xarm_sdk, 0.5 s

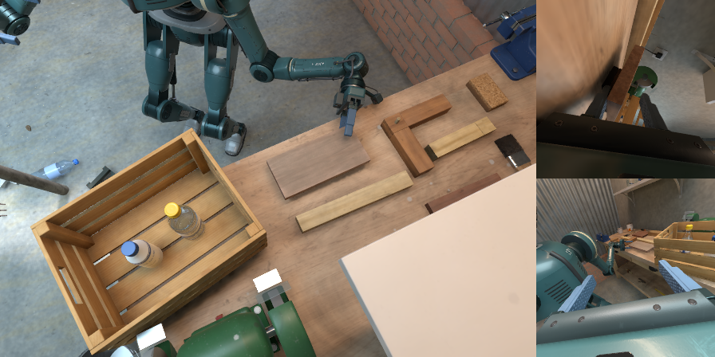R 375 -110 316, -18 97 -18, 98 19 0, 110. L 263 662 48, 97 16 -18, 16 15 98, 52. Camera 745 623 924, -31 -13 -94, -34 94 -1
right.set_servo_cartesian([375.0, -110.2, 316.3, -179.6, -79.7, 100.4])
right.set_gripper_position(850)
left.set_servo_cartesian([263.3, 661.8, 47.6, 100.5, 7.2, 100.4])
left.set_gripper_position(401)

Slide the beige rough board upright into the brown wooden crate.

right.set_servo_cartesian([374.9, -110.2, 316.4, -179.7, -79.7, 100.5])
left.set_servo_cartesian([263.2, 662.0, 48.2, 100.5, 7.2, 100.5])
left.set_gripper_position(0)
